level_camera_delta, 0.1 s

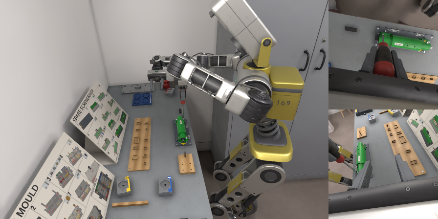R -83 566 1165, -5 47 -88, -100 0 5, 50. L 63 581 1072, 0 100 0, -4 0 -100, 29. Base. Camera 758, -4 52 85, 100 7 0

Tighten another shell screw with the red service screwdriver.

R500500500 L499502499500560500493 B500500500
